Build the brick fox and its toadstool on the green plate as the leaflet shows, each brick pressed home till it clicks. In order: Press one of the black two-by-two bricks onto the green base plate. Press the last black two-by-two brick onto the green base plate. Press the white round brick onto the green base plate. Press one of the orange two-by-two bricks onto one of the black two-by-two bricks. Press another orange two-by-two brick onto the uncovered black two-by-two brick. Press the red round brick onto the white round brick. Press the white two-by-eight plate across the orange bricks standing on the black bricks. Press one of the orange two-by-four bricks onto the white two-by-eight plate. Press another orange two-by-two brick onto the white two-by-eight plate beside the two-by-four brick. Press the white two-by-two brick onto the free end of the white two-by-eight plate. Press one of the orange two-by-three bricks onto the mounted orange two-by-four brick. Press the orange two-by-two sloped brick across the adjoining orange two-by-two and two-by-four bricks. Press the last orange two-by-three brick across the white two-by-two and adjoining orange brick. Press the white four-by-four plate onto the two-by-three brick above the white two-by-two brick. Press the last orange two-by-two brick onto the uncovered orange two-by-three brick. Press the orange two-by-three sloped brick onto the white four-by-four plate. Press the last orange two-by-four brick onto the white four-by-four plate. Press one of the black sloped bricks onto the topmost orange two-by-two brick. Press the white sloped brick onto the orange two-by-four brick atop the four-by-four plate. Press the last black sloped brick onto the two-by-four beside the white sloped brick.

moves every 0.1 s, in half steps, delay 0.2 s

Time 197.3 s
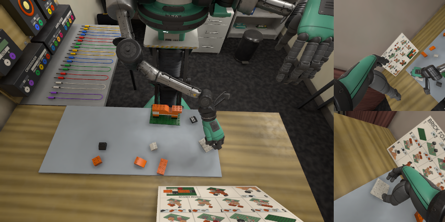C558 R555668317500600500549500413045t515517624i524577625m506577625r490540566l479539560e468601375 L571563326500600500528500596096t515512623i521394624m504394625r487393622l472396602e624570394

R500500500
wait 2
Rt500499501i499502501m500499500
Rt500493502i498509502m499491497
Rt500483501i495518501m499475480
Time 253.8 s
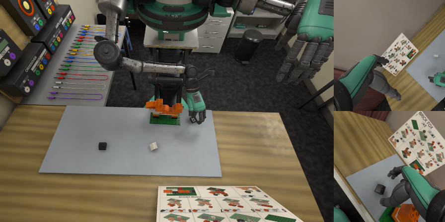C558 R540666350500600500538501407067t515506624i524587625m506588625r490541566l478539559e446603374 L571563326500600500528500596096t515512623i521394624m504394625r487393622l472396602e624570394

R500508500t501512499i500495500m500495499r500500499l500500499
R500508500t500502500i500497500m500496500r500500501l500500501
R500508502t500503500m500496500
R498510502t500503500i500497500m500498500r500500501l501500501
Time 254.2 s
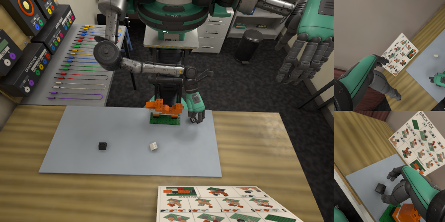C558 R539668350500600500538500408046t515518624i524579625m506580625r490541565l478539559e445604375 L571563326500600500528500596096t515512623i521394624m504394625r487393622l472396602e624570394

R498516500t501514498i499493499m500495499r500500497l501500498
R498524500t500502500i500498500m500499500r500500499l501500500
R500528500t499495501i500502500
R500530500t499491501r500500501l500500501
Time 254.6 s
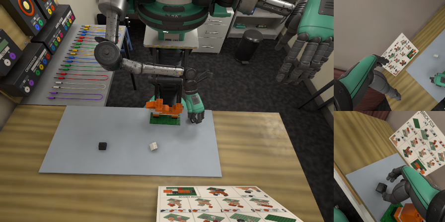C558 R539671350500600500538500408033t516526623i523572625m506574624r490541565l479539559e446606376 L571563326500600500528500596096t515512623i521394624m504394625r487393622l472396602e624570394

R500526500r500500501
R500520500
R500512500
R500508500
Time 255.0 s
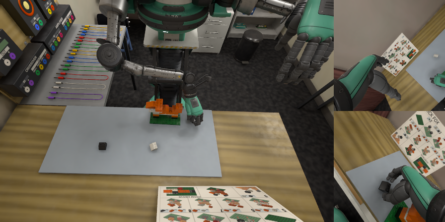C558 R539677350500600500538500408043t515518624i523576625m506576625r490540566l479539559e447608377 L571563326500600500528500596096t515512623i521394624m504394625r487393622l472396602e624570394

hold
hold
hold
R500500500t500506500i500495500m500496500
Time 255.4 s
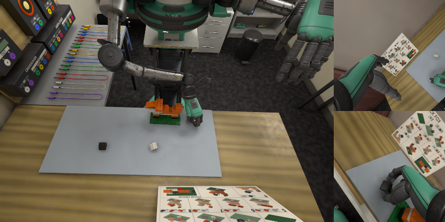C558 R539678350500600500538500408043t515518624i523576625m506576625r490540566l479539560e447608377 L571563326500600500528500596096t515512623i521394624m504394625r487393622l472396602e624570394

R500502500e501496496
Rm500496500e501496496
Rt500504500i500495500m500496500
Rt500504500m500496500
Rt500504500i500495500m500496500
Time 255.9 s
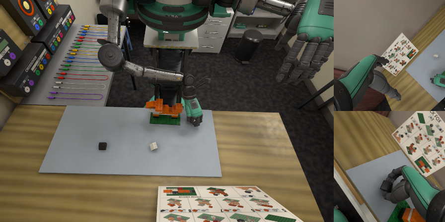C558 R539679350500600500538500408032t515524624i523570625m506571625r490540566l479539560e447608377 L571563326500600500528500596096t515512623i521394624m504394625r487393622l472396602e624570394

Rt500499500i500501500m500496500
R500496502t501508498i500496499m500498499r500500499l500500499
R498480502t502517496i499492498m500494498r500500497l500500498
R496458499500502500500t502524492i499489497m500492496l501500497
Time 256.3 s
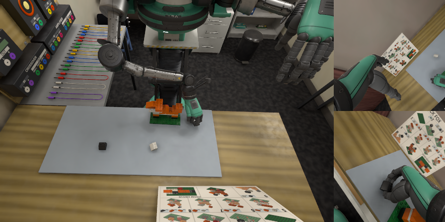C558 R539678350500600500538500408029t515524625i524569625m506568625r490540566l479539559e447608377 L571563326500600500528500596096t515512623i521394624m504394625r487393622l472396602e624570394

R492436501500508500500t502522493m500491496r500500497
R487418504500516498500t502522493i498488497m500489496r500500497l501501497e488472486
R474410508500522498500
R458408507500528500500r500500497l500500498
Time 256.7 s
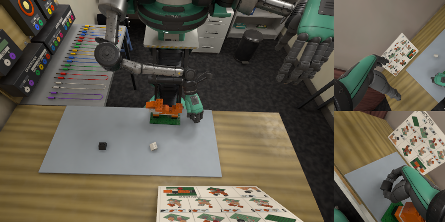C558 R538666350501600500533500406026t515527624i524568625m506568624r490540562l479539556e444604375 L571563326500600500528500596096t515512623i521394624m504394625r487393622l472396602e624570394

R441416513500532500500r500500497l500500498
R431424513500534500500e460480498
R433446513502532500500r500501497l500501498e467484501
R444470511502530502500
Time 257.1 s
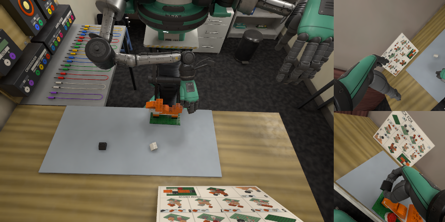C558 R525647353501600499509499400026t515527624i523568625m506568625r491540559l479540553e437600374 L571563326500600500528500596096t515512623i521394624m504394625r487393622l472396602e624570394

R462502508502520502500
R479526505500510502500i499488497m499490497r499501499l500501499
R491528503
R498518500
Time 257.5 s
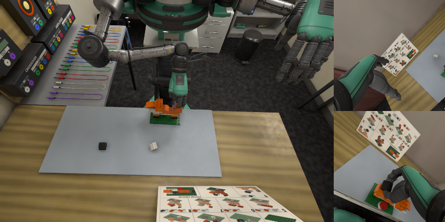C558 R518648354500600499497499400026t515527624i523568625m506568625r490542557l479541552e433600375 L571563326500600500528500596096t515512623i521394624m504394625r487393622l472396602e624570395

Rr500501499l500501499
hold
hold
hold
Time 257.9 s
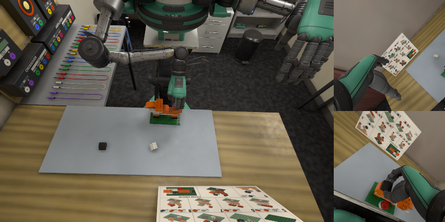C558 R518650354500600499497499400026t515527624i524568625m506568625r490543556l478542551e433601376 L571563326500600500528500596096t515512623i521394624m504394625r487393622l472396602e624570395

hold
R500500502500502498500
hold
R500504502
R500506500
R498506498
R498504498
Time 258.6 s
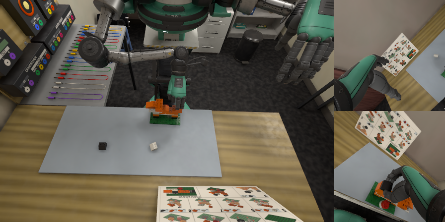C558 R518650354501600500496500400026t515527624i524568625m506568625r490543556l478542551e433602376 L571563326500600500528500596096t515512623i521394624m504394625r487393622l472396602e624570395

R500504500
hold
R500502502
Rt501521493
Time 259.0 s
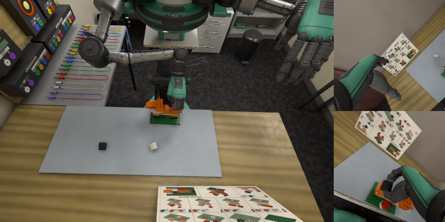C558 R518651354501600499496499400026t515527624i524568625m506568625r490543556l478542551e433602376 L571563326500600500528500596096t515512623i521394624m504394625r487393622l472396602e624570395

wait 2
R498508502t502526491i498485495m500487495
R498514502t502527491
R498520502m500486495
R496522501
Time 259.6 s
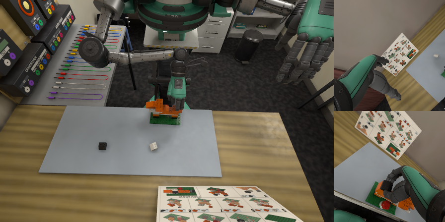C558 R518652354501600499496499400026t515527624i523568625m506568625r490543556l478542551e432602377 L571563326500600500528500596096t515512623i521394624m504394625r487393622l472396602e624570395

Ri499485496m500487495
Rt503528490
hold
hold
R498510502t502522493i498489497m499491497
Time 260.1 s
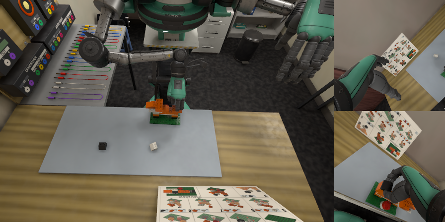C558 R518652354502600499496499400026t515527624i524567625m507568624r490543556l478542551e432603377 L571563327500600500528500596096t515512623i521394624m504394625r487393622l472396602e624570395

R500504502t500507498i499496499m500497499
R502502502t500499500i500501500m500499500
R500500502t500498500m500501500
R500498502t500498500i500501500m500501500
R500494502t500498500i500502500m500502500e499492494
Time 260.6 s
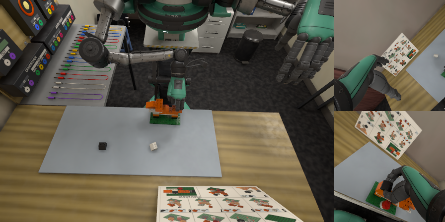C558 R518652354501600499496499400029t515525624i524569625m507569624r490543556l478542551e433603377 L571563326500600500528500596096t515512623i521394624m504394625r487393622l472396602e624570394

R500476500t500494500i500506500m500505500r500499502l500499501e497484491
R495456493500498498500t500494500i500506500m500507500r500497503
R480444472501490494500i500504500m500505500r500498506l501498505
R463450452500480490500m500501500r500499504l501499503
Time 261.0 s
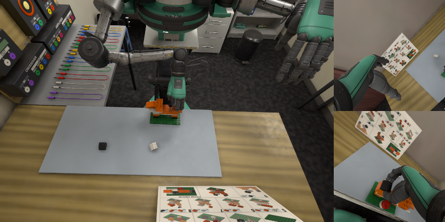C558 R518649354501600500496500400037t515521624i524573625m507573624r490542557l478542551e432600376 L571563326500600500528500596096t515512623i521394624m504394625r487393622l472396602e624570394

R446480431500478488500r500500503l501498506
R436516417500480490500m499499500r500500502
R435542413502482490500m499500501r500500502l500499504e431486536
R437552413502482490500r500500502e446488532
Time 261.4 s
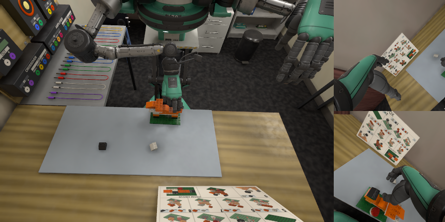C558 R508643340509600501510500401042t515518624i524576625m507575624r490540562l479539557e417595380 L571563326500600500528500596096t515512623i521394624m504394625r487393622l472396602e624570395

R437556413502482490500r500500502
R439556415502482490500r500500502
R444556422502482490500r500500502
R450554433502484490500
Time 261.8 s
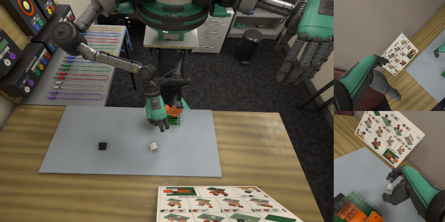C558 R497652325515599504522500402043t515518624i524576625m506576625r490540564l478539559e408593386 L571563326500600500528500596096t515512623i521394624m504394625r487393622l472396602e624570394

R463548452501490494500
R477542468500494498500
R490530484
R497518495
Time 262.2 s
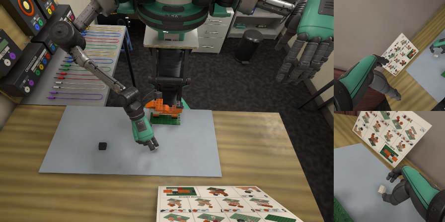C558 R488663312520598506531500405043t515518624i524576625m506576625r490540566l478539559e409594386 L571563326500600500528500596096t515512623i521394624m504394625r487393622l472396602e624570394

hold
hold
R500500500
hold
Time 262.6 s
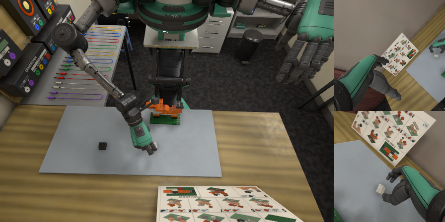C558 R487666311520598506532500405043t515518624i524576625m506576625r490540566l478539559e409595386 L571563326500600500528500596096t515512623i521394624m504394625r487393622l472396602e624570394

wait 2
R508522503
R515544506500500498500e517516495
R513552506
R508544503
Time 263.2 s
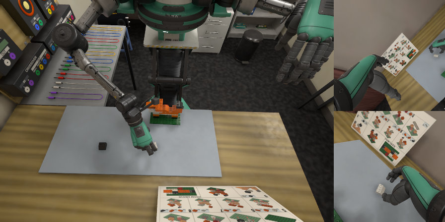C558 R489669311520598507532500405043t515518624i524576625m506576625r490540566l478539559e411597385 L571563326500600500528500596096t515512623i521394624m504394625r487393622l472396602e624570394

R504534503
R502520502
R500508500
hold
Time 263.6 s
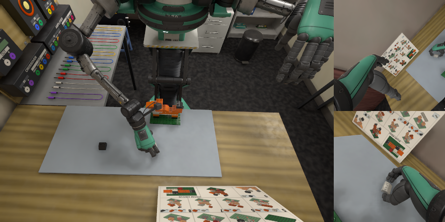C558 R490678312520598507532500405043t515518624i524576625m506576625r490540566l478539559e414600385 L571563326500600500528500596096t515512623i521394624m504394625r487393622l472396602e624570394

hold
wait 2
R500500500t500502500i499497500m500497500
R500502500t500504500i499495500m500495500
Rm500495500
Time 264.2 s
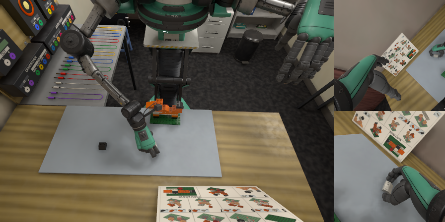C558 R490678312520598507532500405042t515518624i524575625m506575625r490540566l478539559e414600385 L571563326500600500528500596096t515512623i521394624m504394625r487393622l472396602e624570394

Rt500504500i500496500m500495500
Rt500503500i500496500m500495500
Rt500503500i500496500m500495500
Rt500503500i500496500m500495500
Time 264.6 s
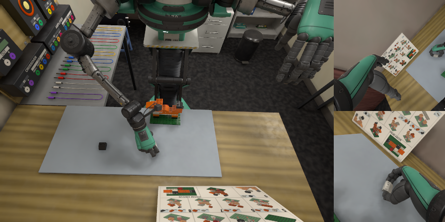C558 R490678312520598506532500405031t515523624i523569625m506569626r490540566l478539559e414600385 L571563326500600500528500596096t515512623i521394624m504394625r487393622l472396602e624570394

R500496502t500499500i500495500m500497499
R499480504t500504500i500498500
R499460504500496500500t501513497i499495498m500494497r500501498l501501498
R501444508500486500500t502523494i499493498m500492497r500500497
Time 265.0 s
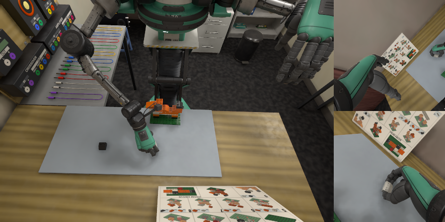C558 R490677312520598507532500405029t515522624i524566626m506566625r490540566l478539559e413600385 L571563326500600500528500596096t515512623i521394624m504394625r487393622l472396602e624570394

R502440514500474500500t502523493i499491497m500490496l501500497
R503440521500466500500t501523493i499489497m500489496r500500497l500500498
R503444529500464500500t501522494r500500497l500500498
R504448537502462500500r500500497l500500498
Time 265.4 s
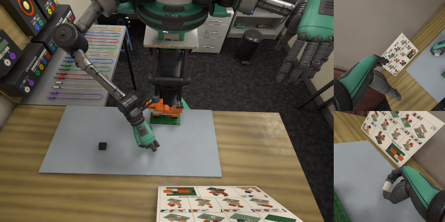C558 R490665315519598509547499411026t516525624i524566625m506566625r490540563l479539556e409593385 L571563326500600500528500596096t515512623i521394624m504394625r487393622l472396602e624570394

R505454543502462500500r500500497l501501498
R506458550500462500500e481474507
R507462558500462500500r500501497l500501498
R508464562502462500500
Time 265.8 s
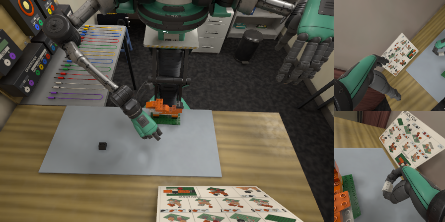C558 R491655324516598514569499427026t515525624i524566625m507566625r490540559l479540554e404587387 L571563326500600500528500596096t515512623i521394624m504394625r487393622l472396602e624570394

R508466564502462500500
R508466564502464500500r499501499l500501498
R508468564500464500500
R508468564500462500500
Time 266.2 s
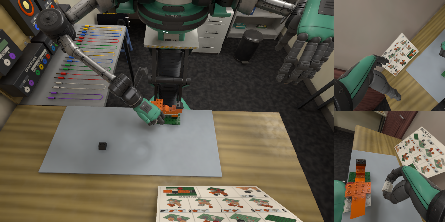C558 R492648337511598517585500448026t515525624i524566625m507566625r490541557l479541552e400584390 L571563326500600500528500596096t515512623i521394624m504394625r487393622l472396602e624570394

R506472562502462500500t502522493r500501499
R508478554502462500500
R506486548502464500500e503494494
R505496541502466500500
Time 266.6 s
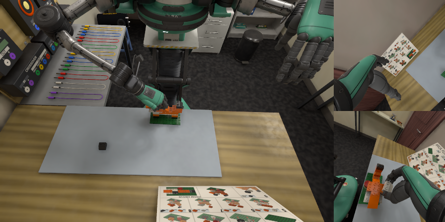C558 R494642350506598519596499473026t515525624i524566625m507566625r490542556l478542551e398583391 L571563326500600500528500596096t515512623i521394624m504394625r487393622l472396602e624570394

R504506535500470500500
R504518527500478500500
R503528521502488500500
R502524512
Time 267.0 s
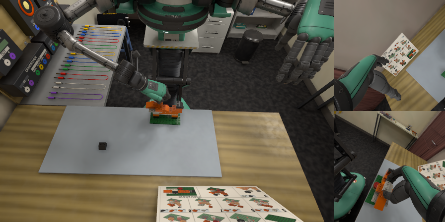C558 R495644358502598520600499495026t515525624i524566625m507566625r490542556l478542551e399584390 L571563326500600500528500596096t515512623i521394624m504394625r487393622l472396602e624570394

R501516504
hold
hold
hold
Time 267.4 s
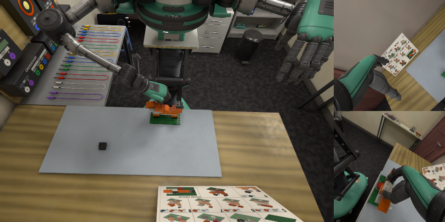C558 R495647359501598521600499496026t515525624i524566625m507566625r490542556l478542551e400586390 L571563326500600500528500596096t515512623i521394624m504394625r487393622l472396602e624570394

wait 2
R500504500502500500500
R502508502506500499500
R504510503
R502508500
R500506498
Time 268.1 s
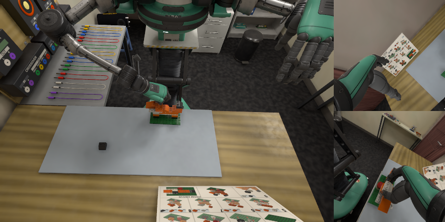C558 R495648360502597524600499496026t515525624i524566625m507566625r490542556l478542551e401587390 L571563326500600500528500596096t515512623i521394624m504394625r487393622l472396602e624570394

R500506498
hold
R500504500
hold
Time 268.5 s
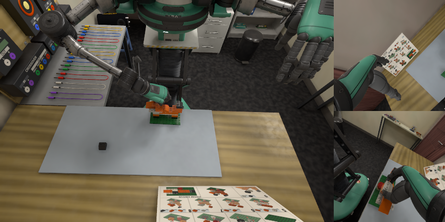C558 R495649359502597524600499496026t516525624i524566625m507566625r490542556l478542551e401587390 L571563327500600500528500596096t515512623i521394624m504394625r487393622l472396602e624570394

hold
R500508500t503527491i498487496m499487495r500501500
R500514500t503528490i498486495m499486495
R498520498
R498520498
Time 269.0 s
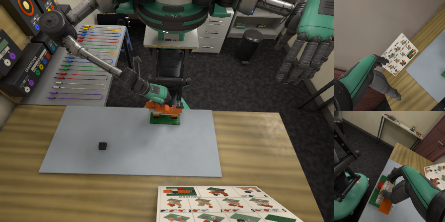C558 R495649359502597524600499496026t516525624i524566625m507566625r490543556l478542551e401587390 L571563327500600500528500596096t515512623i521394624m504394625r487393622l472396602e624570394

R498518500i498487496
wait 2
R498510500t500515497i499493499m499493498
R500502500t499500500i501500500m500499500
R500500500t500499500i500501500m500501500
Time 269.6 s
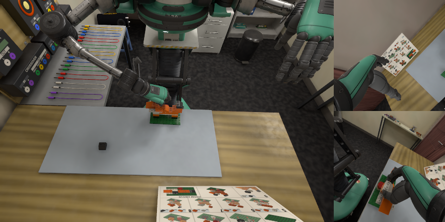C558 R495650359502597524600499496026t517525624i524566625m507566625r490543556l478542551e401588390 L571563327500600500528500596096t515512623i521394624m504394625r487393622l472396602e624570394

R500500500t500499500i500502500m500502500
R498498502t500499500i500502500m500502500
R498494500t500498500i500502500m500503500
R494480497500504500500t500494500i500506500m500508500r500499502l500499503
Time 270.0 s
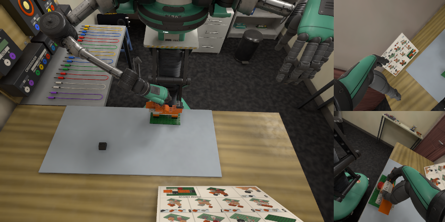C558 R496650359502597524600499496030t517522624i524568625m507568625r490543556l478542551e401588390 L571563326500600500528500596096t515512623i521394624m504394625r487393622l472396602e624570394

R489468492500508500500t499496500i500506500r500497504
R484472487498518500500i500505500r500498506l501498506
R480482487496528501500i500503500r500499503e474478522
R480490487494536501500r500500502l500500503e471478528
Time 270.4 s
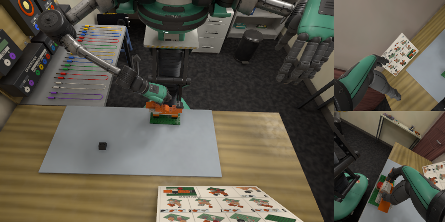C558 R494645358503597523599499489042t516518624i524574625m507575625r490540560l478540554e399585392 L571563326500600500528500596096t515512623i521394624m504394625r487393622l472396602e624570394

R480494487494538501500r500500502l500500502e473482530
R480496489494540501500l500500502
R480496487496540501500r500500502l501499502
R480500487496540501500r500500502l500500501
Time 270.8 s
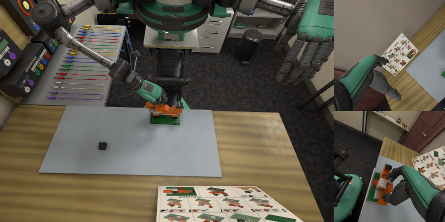C558 R490644355507598518594499467043t516518624i524576625m507576625r490540563l478540558e393581398 L571563326500600500528500596096t515512623i521394624m504394625r487393622l472396602e624570394

R478502484495540503500r500500502l500500501
R476502484495540503500
R475502482495540503500r500500501
R473504481495540503500
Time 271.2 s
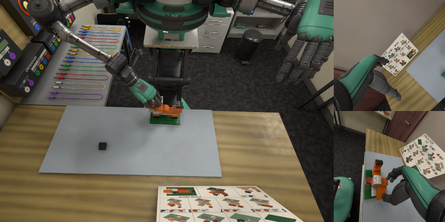C558 R485644351510599512578499438043t516518624i524576625m507576625r490540565l478539559e390580403 L571563326500600500528500596096t515512623i521394624m504394625r487393622l472396602e624570394

R473504481495540505500
R471506479495540505500
R471506477495540505500
R470510475497540506500
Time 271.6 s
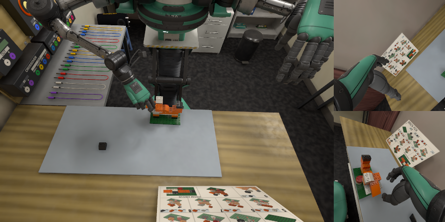C558 R480645347510599507560499420043t516518624i524576625m507576625r490540566l478539560e388581406 L571563326500600500528500596096t515512623i521394624m504394625r487393622l472396602e624570394

R468510475497540504500
R466510474497540504500
R466510474499540506500e506504491
R466512474499540506500e508504485
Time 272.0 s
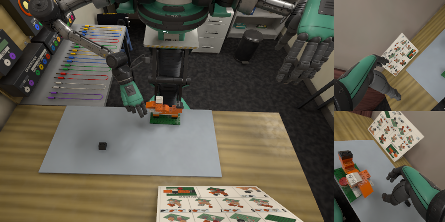C558 R473647342508600502535499406043t516518624i524576625m507576625r490540566l478539560e388583407 L571563326500600500528500596096t515512623i521394624m504394625r487393622l472396602e624570394

R466510472499540506500
R468512475499540506500
R468510475499540506500
R466510474501540506500
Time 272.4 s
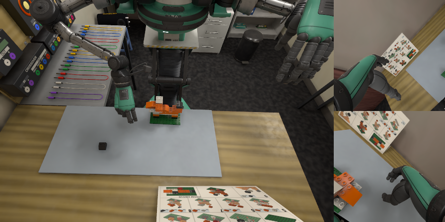C558 R466649336504600500506500400043t516518624i524576625m507576625r490540566l478539560e390584403 L571563326500600500528500596096t515512623i521394624m504394625r487393622l472396602e624570394

R466510472501540506500
R466512472501540506500
R466512472501540506500
R466512472503540507500
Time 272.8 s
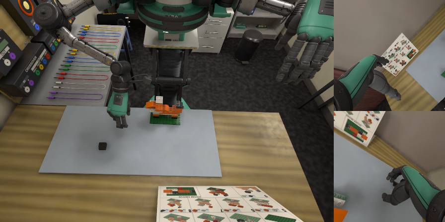C558 R458652331500600500477500403043t516518624i524576625m507576625r490540566l478539560e394587399 L571563326500600500528500596096t515512623i521394624m504394625r487393622l472396602e624570394

R468512473503540507500e523506471
R468512475503540505500
R468510475503540505500
R470510475503540505500
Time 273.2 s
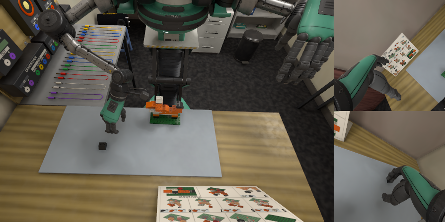C558 R451655325495600503450500413043t516518624i524576625m507576625r490540566l478539560e398589394 L571563326500600500528500596096t515512623i521394624m504394625r487393622l472396602e624570394

R471510477503540505500
R473510477503538505500
R473510477505538505500
R475510480506540503500
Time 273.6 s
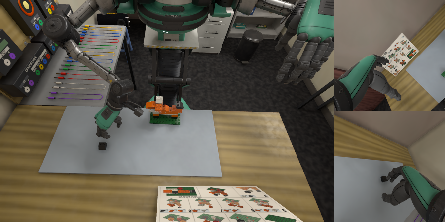C558 R444657319494600508425500434043t516518624i524576625m507576625r490540566l478539560e404592389 L571563326500600500528500596096t515512623i521394624m504394625r487393622l472396602e624570394

R477510482506540503500
R479510482506540503500
R479510482506540503500e539504474
R480510485506540503500e539502474
